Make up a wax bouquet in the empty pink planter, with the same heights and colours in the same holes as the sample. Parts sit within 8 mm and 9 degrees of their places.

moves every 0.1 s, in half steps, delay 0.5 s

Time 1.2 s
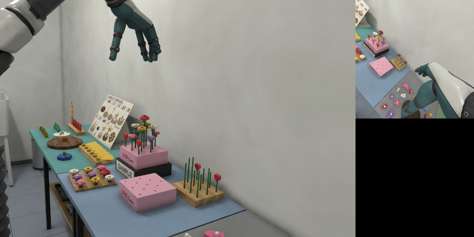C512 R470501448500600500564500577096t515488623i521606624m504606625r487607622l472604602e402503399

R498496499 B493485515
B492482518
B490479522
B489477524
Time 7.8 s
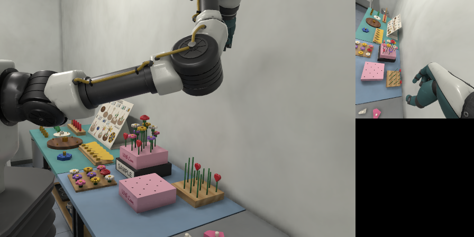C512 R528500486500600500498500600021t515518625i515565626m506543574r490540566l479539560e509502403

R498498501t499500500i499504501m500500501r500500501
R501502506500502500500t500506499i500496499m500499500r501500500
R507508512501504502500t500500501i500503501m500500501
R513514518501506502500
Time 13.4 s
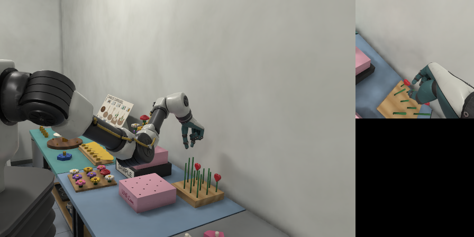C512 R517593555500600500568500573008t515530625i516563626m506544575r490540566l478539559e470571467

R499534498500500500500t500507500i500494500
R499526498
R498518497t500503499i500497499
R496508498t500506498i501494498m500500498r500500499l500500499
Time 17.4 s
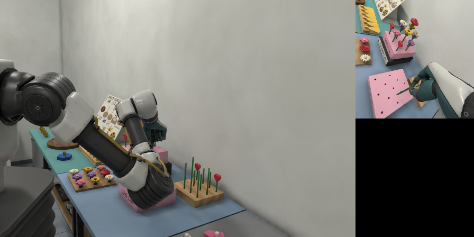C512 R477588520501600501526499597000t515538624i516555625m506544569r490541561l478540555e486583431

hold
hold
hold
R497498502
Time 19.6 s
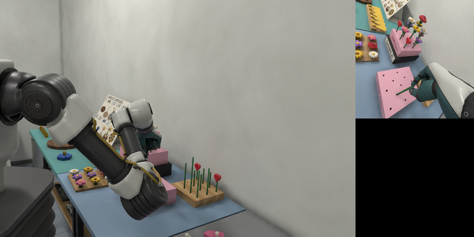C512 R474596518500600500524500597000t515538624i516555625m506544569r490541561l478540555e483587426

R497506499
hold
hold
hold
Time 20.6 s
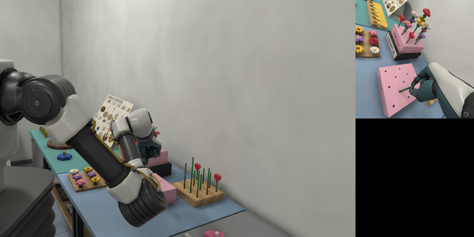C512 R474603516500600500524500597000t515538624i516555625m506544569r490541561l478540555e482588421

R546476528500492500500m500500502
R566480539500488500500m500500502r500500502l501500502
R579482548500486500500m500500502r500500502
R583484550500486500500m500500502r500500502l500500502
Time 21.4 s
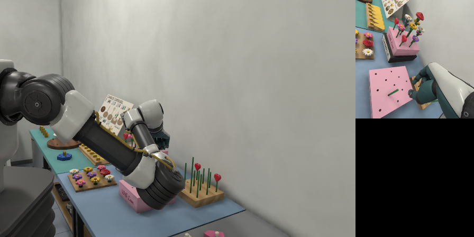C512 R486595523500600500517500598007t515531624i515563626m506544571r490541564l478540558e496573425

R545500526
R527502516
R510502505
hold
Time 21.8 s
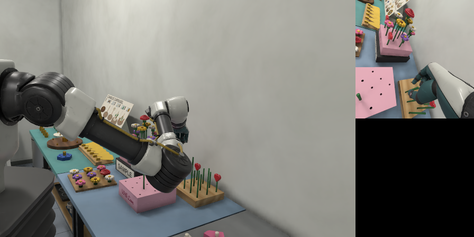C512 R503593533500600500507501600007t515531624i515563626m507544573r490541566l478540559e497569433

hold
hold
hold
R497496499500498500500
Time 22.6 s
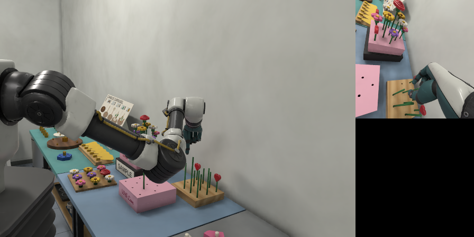C512 R515593540500600500503500600007t515531624i515563626m507544574r490541566l478540559e493569442

R496546498
R499540498
R499530498t500505500i501494500
R498524497
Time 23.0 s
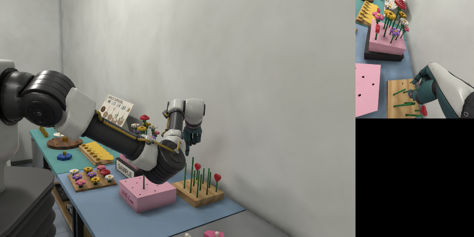C512 R514596540500600500502500600007t515531624i515563626m507544574r490541566l478540559e493569442

R496514498t500505500i501494500
Rt500503499i500496499
Rt500504499i500495499m500499498r500500498l501500498
R499496498t500501500i500499500m500499501r500499500l501500500
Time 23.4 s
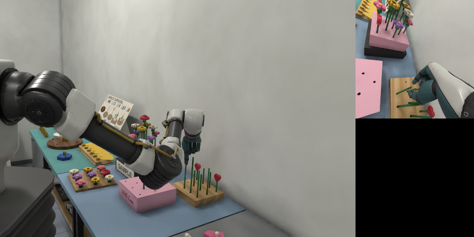C512 R514606540500600500502500600006t515532624i515562626m507544574r490541566l478540559e490574441

Rt500502499i500497499m500500501
Rt500503499i500496499m500500499r500500499l500500499
Rm500500497r500500498l500500498
Rt500504499m500500497r500500497
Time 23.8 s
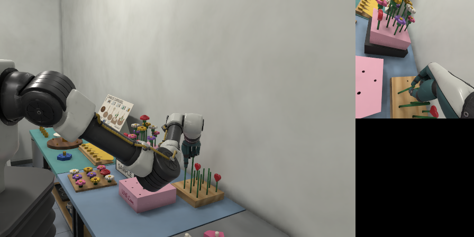C512 R514609540500600500502500600000t515537624i516556625m506544574r490541566l478540559e490575441

Ri501497499m500500497r500501498l500500498
Rt500503500
Rt500502500i500498499m500500499
R498494497t501501500m500500501
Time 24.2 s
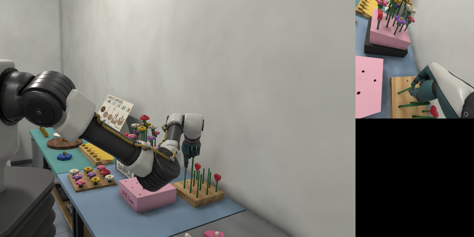C512 R514609540500600500502500600000t515537624i516555626m507543572r490540564l479540558e490575441

Ri500499500r500500501l500500501
hold
R498496497i500499500m500500501l500500502
Rt500501500m500500502r500500501
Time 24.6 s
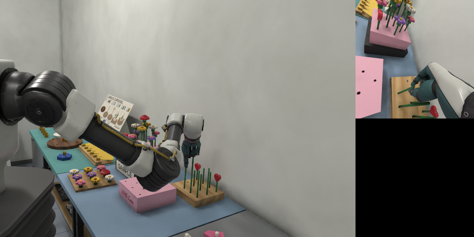C512 R514609540500600500502500600000t515537624i517555626m507543569r490541562l479540556e490575441

Rt500503499i500497499
Ri501496499m500500499l501500499
Rt501505498i501495498m500500498r500500498
Rm500500497l500500498
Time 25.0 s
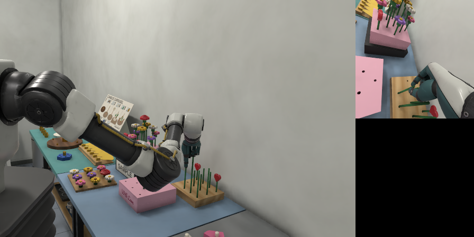C512 R514608539500600500502500600000t515537624i516555626m507543571r490541563l478540557e490574440

hold
Rr499501498
Rm500500499
R499494498l501501499
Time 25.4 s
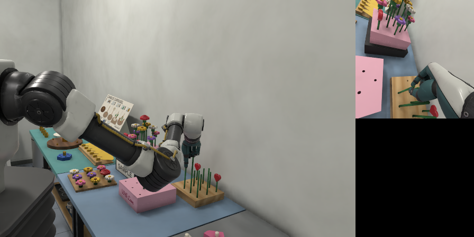C512 R514608539500600500502500600000t515537624i516554626m507543571r490541563l479540557e490574440

R499482498
R497468499
R496454498
R489448497
R466444498
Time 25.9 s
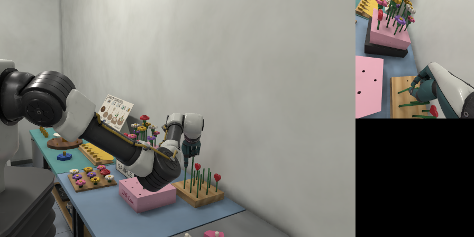C512 R514608539500600500502500600000t516537624i516554625m507544569r490541561l478540556e490574440

R440442497500502500500
R415448496
R401458496
R396470496
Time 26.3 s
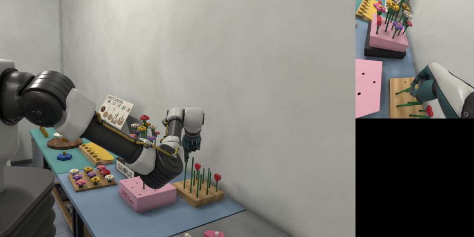C512 R514602539500600500502500600000t516537624i516554625m507544568r490542560l479541555e491572441

R397478498
R418494497
R440508497
R466520498
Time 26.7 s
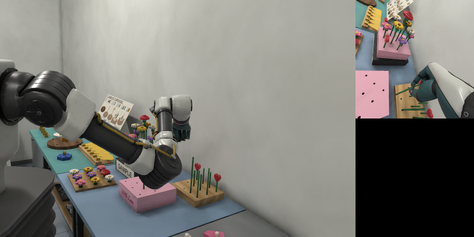C512 R497590539500600500503500600000t516537624i516554625m507544568r490542560l479541555e489575442

R487524498
R499516498
R499504498
hold
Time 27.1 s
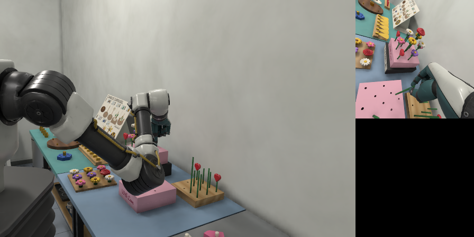C512 R481588539500600500503500600000t516537624i516554625m507544568r490542560l479541555e479582446

hold
R497498502
R498502504
hold
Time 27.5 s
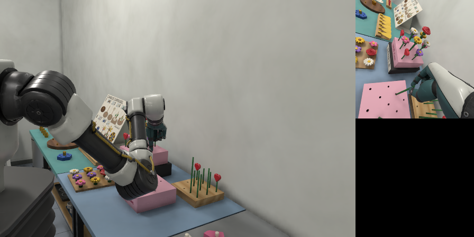C512 R478593539500600500503500600000t516537624i516554625m507544568r490542560l479541555e475585446

R498498501
hold
hold
R499504498
R501510497
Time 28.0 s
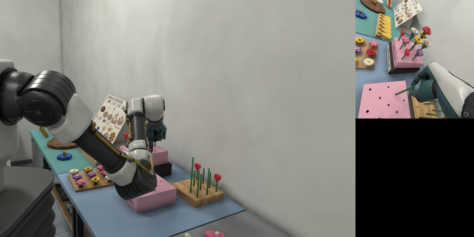C512 R478593539500600500503500600000t516537624i516554625m507544568r490542560l479541555e474586447

R499516494
R497516492
R494520490
R494522490
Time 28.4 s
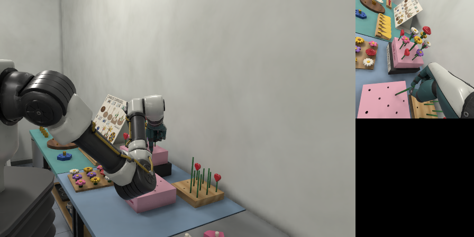C512 R478594540500600500503500600000t516537624i516554625m507544568r490542560l479541555e474586447

R496520493
R498514497
hold
hold
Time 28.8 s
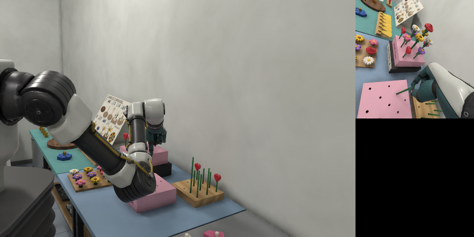C512 R478597539500600500503500600000t516537624i516554625m507544568r490542560l479541555e474587445

hold
Rt500502500i500498500
R496492498t500501500i500499500
R496480498t500498500i500502500
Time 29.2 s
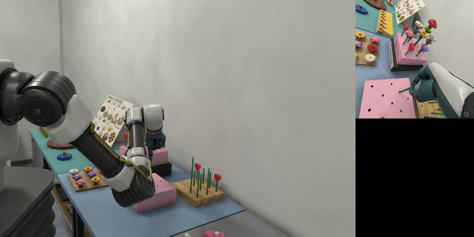C512 R478602538500600500503500600000t516537624i516554625m507544568r490542560l479541555e473589442

R499470498t500496500i500504500
R510462496500504500500t500494500i499507500m500500502r500500501l500500501
R520458495500508500500r500499503l500500502
R537464491499516498500t500498500i499504500m500500502r500498503
R550476490499524498500m500500502r500499503l500500502
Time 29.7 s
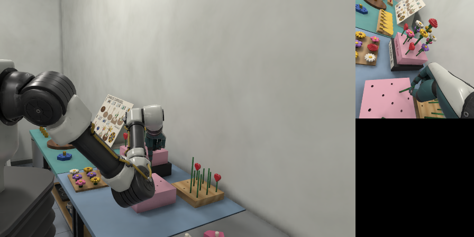C512 R478602538500600500503500600000t515537624i516555626m507544568r490542560l479541555e473589442

R564482489500530500500m500500502r500500502
R570486487500534500500m500500502r500500502
R571490486502536499500m499500502l500499501
R571494486502534499500
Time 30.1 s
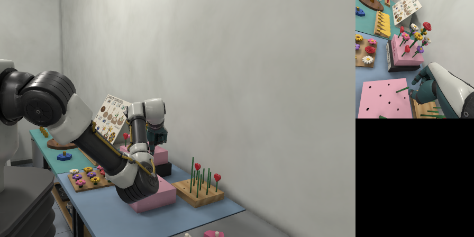C512 R481594537500600500507500600006t515531624i516561626m507544570r490541562l478540556e478584443

R573494485500534500500
R571496486500534500500m500500501l501500501
R567500487499530498500
R559502489499524498500l501500501
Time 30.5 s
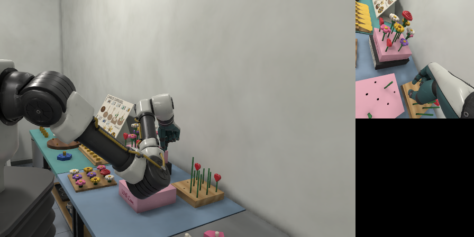C512 R495591535500600500530500595007t515531624i515562626m507543573r490540565l478540558e486579440

R544502491502516499500
R526502493
R511502495499502498500
hold
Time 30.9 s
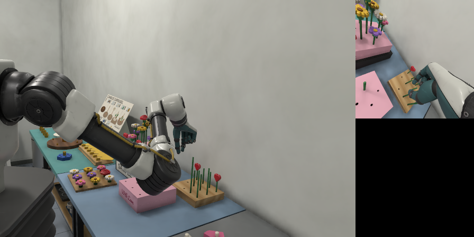C512 R510591533499600500550500586007t515531624i515562626m506543574r490540566l478539559e491575437

R497496499
hold
R497498499
R497508499
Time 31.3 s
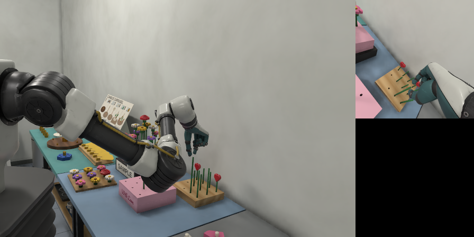C512 R520593531500600500561500579007t515531624i515563626m506543574r490540566l479539560e494572436

R497518499t500504500i501494500
R496522498
R496520498t500504500
R497510499t499500500
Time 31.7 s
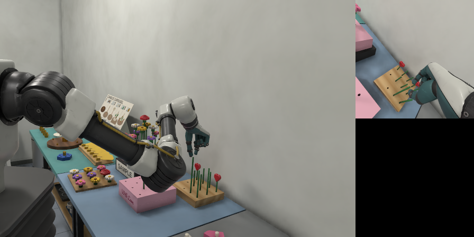C512 R521593531500600500561500579007t515531624i515563626m506543574r490540566l479539560e493572436

R499500498t500504499i501495498m500500498r500500499l500500499
Rt500503500i500499500m500501500r500500501l500499500
Rt500503499i500496499m500500499r500500499l500500499
R497496499m500500498r500501498l500500498
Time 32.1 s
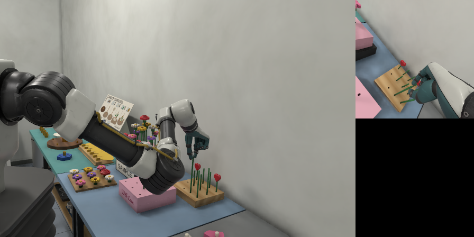C512 R520597531500600500561500579002t515534624i516558626m506543574r490540566l479539560e492574436

Rt500503499i500496499m500500497r500500497
Rm500500497r500500497l500500497
Rm500500497r500500497
Rr500501498l501501498
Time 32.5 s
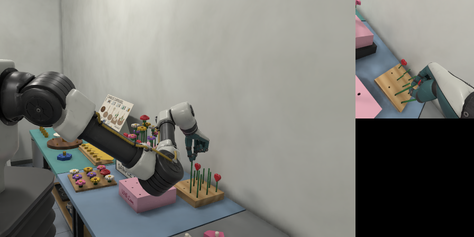C512 R520598531500600500561500579000t515537624i517555625m506544573r490540566l479539559e492575435

hold
hold
hold
R500496496
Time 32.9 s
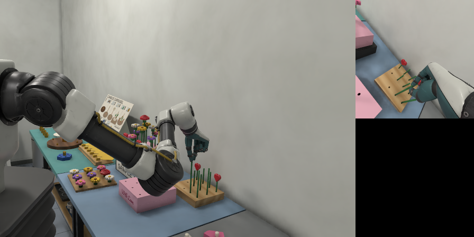C512 R520598531500600500561500579000t515537624i516554625m506544571r490540563l478539557e492575435

R503496493
Rt500501500i500499500
R501494497t500499500i500501500
Rt500497500i500503500
R497494499t500495500i499505500
Rt500494500i499508500m500500502r500500502l500500502
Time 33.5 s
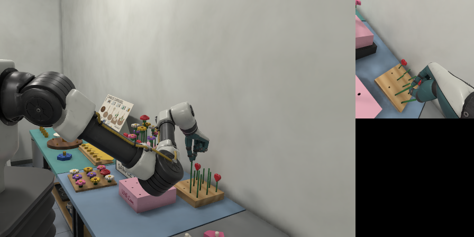C512 R521598531500600500561500579000t515537624i516554625m506544569r490541561l479540555e492574435

Rt500497500r500499503
Rm500500502r500499503
Rm500500502r500500502l500500502
Rm500500502r500500502
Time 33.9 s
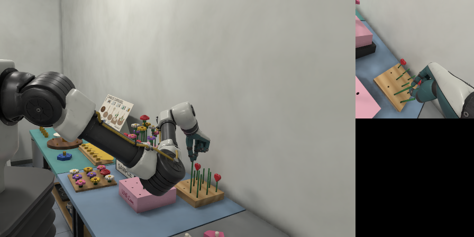C512 R521598530500600500561500579000t515535624i516555625m506544569r490541561l479540555e493574434

Rm500500502
R497492499m500500502l500499501
R497482499
R498472501
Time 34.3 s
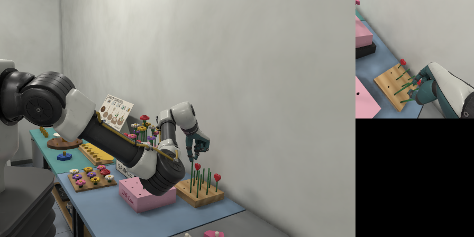C512 R521598530500600500561500579007t515531624i516562625m506544571r490540564l479540557e493574434

R496464505
R495472508
R494490509
R494504506l501500501
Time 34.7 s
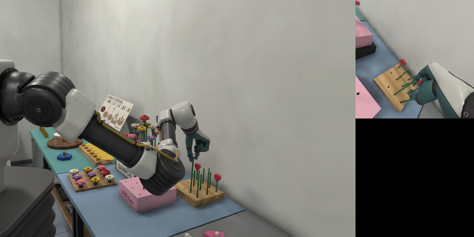C512 R521597530500600500561500579007t515531624i515563625m506544574r490540566l478540559e493574435

hold
hold
R499496498
hold
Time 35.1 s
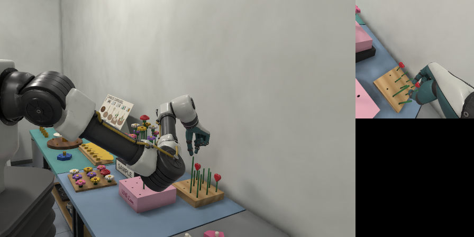C512 R521592532500600500561500579007t515531624i515563625m506544574r490540566l478539559e493572437

R497502499
R498512501
R500520500t500504500i500496500
R499522498
R499516498i500495500
R499506498t500503500i501496500
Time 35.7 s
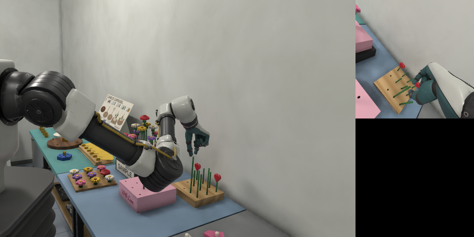C512 R521593533500600500561500579007t515531624i515563625m506544574r490540566l479539560e491574439

Rt500501500i500498500
Rt500503499i500496499m500500498r500501498l500500498
Rt500499500i500499500m500499500r500501500l500500499
Rt500502499i500496499m500500499r500500499l500500499
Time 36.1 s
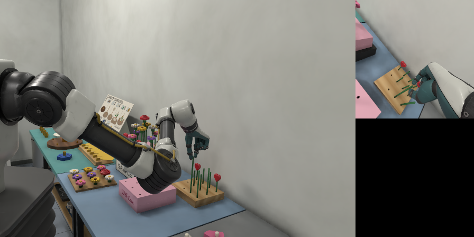C512 R521597533500600499561500579003t515534624i516560625m506544574r490540566l479539560e490575438

Rm500500498r500500498l500500498
Rm500500497r500500497
Ri500498499m500500497r500500497l500500498
R497494495t500503500m500500497r500501498l500501498
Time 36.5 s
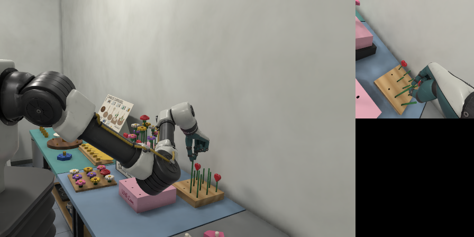C512 R521599533500600500561500579000t515537624i516556625m506544573r490540565l479539559e490576438

R495494489
R495494484
R496490482
R495484484i500497499
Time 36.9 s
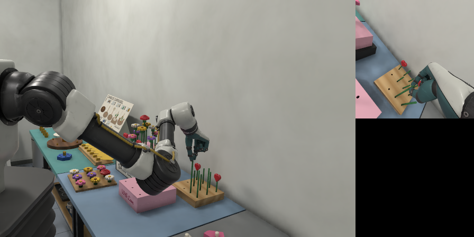C512 R521599533500600500561500579000t515536623i516555625m506544571r490541563l479539557e490576438

R496472490
R495462496
R493450500501498502500
R486446500501492502500
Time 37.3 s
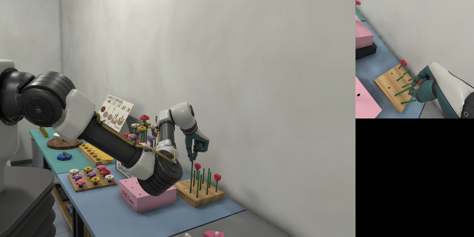C512 R520598531501600500561500579000t515537624i516555625m506544569r490541561l479540555e492575435

R473446498500482500500
R456454497500474500500
R441462496500468500500
R430472497500464500500
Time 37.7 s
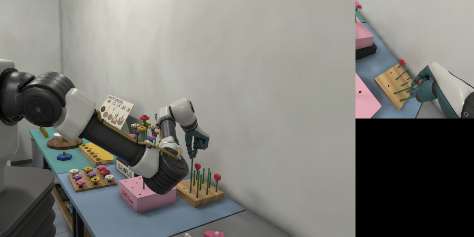C512 R520593529500600500561500579000t515537624i516555625m506544569r490541561l479540555e495571433

R424482495500462500500
R422490496500462500500
R422492496500464500500
R422494496501464502500
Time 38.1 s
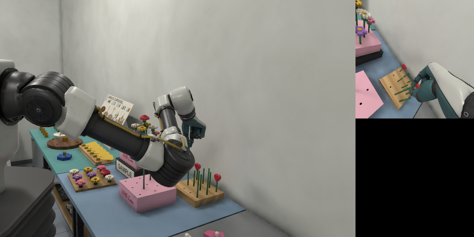C512 R515583529500600500551500586000t515537624i516555625m506544569r490541561l479540555e499566432

R425496497499464503500
R427498496498468501500
R432502497500476500500
R445508499500484500500
